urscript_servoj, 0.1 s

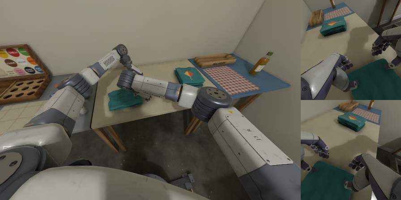R joints 80 -16 -88 71 49 -101 150, 536 197 63, 22 37 -90, 53 -82 -21, 47, tips 15 16 124, 21 77 125, 4 78 126, -12 78 122, -28 80 109. L joints 74 35 -61 51 98 -89 -36, 633 264 62, -39 -1 -92, -52 83 21, 47, tips 15 -16 124, 21 -78 126, 4 -78 125, -12 -79 122, -27 -80 109. Torso joints 602. Base. Camera 126 21 512, 64 18 -74, 27 -96 0
servoj([1.4020, -0.2743, -1.5326, 1.2462, 0.8486, -1.7674, 2.6258]) # right
rq_move(131) # right
set_thumb([0.015, 0.016, 0.124]) # right
set_index([0.021, 0.077, 0.125]) # right
set_middle([0.004, 0.078, 0.126]) # right
set_ring([-0.012, 0.078, 0.122]) # right
set_little([-0.028, 0.080, 0.109]) # right
servoj([1.2905, 0.6114, -1.0715, 0.8886, 1.7025, -1.5613, -0.6368]) # left
rq_move(131) # left
set_thumb([0.015, -0.016, 0.124]) # left
set_index([0.021, -0.078, 0.126]) # left
set_middle([0.004, -0.078, 0.125]) # left
set_ring([-0.012, -0.079, 0.122]) # left
set_little([-0.027, -0.080, 0.109]) # left
set_torso([0.602])
set_base([0.000, 0.000, 0.0000])

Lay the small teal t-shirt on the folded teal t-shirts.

servoj([1.3887, -0.2846, -1.5494, 1.2256, 0.8427, -1.7480, 2.6310]) # right
rq_move(132) # right
set_ring([-0.013, 0.079, 0.122]) # right
set_little([-0.028, 0.081, 0.109]) # right
servoj([1.2741, 0.6118, -1.0712, 0.8870, 1.6994, -1.5482, -0.6472]) # left
rq_move(132) # left
set_little([-0.027, -0.081, 0.109]) # left
set_base([0.000, 0.000, -0.0001])
